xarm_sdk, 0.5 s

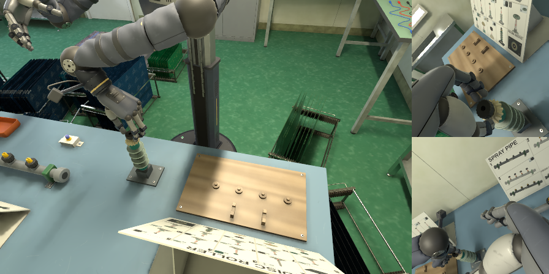R 510 -99 436, -1 90 -44, 93 -15 -33, 96, tips 15 -12 123, 21 106 124, 4 106 125, -13 107 122, -28 104 102. L 550 169 197, 0 0 -100, 9 -100 0, 35, tips 15 -22 124, 24 -71 126, 7 -72 126, -10 -40 66, -22 -39 60. Base. Camera 840 617 676, -57 -38 -73, -51 86 -4
right.set_servo_cartesian([510.0, -99.5, 436.1, -143.2, -56.9, 48.9])
right.set_gripper_position(850)
right.move_thumb(14.9, -12.1, 123.1)
right.move_index(21.1, 105.7, 124.2)
right.move_middle(3.9, 106.3, 125.3)
right.move_ring(-12.5, 106.7, 121.6)
right.move_little(-28.1, 104.4, 102.2)
left.set_servo_cartesian([550.1, 168.6, 197.2, -179.8, 0.2, 5.1])
left.set_gripper_position(310)
left.move_thumb(14.5, -21.8, 124.4)
left.move_index(24.1, -71.4, 125.7)
left.move_middle(6.9, -72.1, 125.8)
left.move_ring(-10.0, -40.2, 66.1)
left.move_little(-21.6, -38.9, 59.5)
base.move(0.0, 0.0, 0.0)

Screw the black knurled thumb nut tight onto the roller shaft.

right.set_servo_cartesian([510.2, -99.8, 435.9, -143.3, -57.0, 48.9])
right.move_thumb(14.9, -12.0, 123.1)
left.set_servo_cartesian([550.4, 168.3, 197.1, -179.8, 0.2, 5.0])
left.set_gripper_position(203)
left.move_thumb(14.5, -26.8, 124.4)
left.move_index(24.2, -64.3, 125.8)
left.move_middle(6.7, -65.0, 125.8)
left.move_ring(-10.0, -40.1, 65.6)
left.move_little(-21.4, -39.1, 59.1)
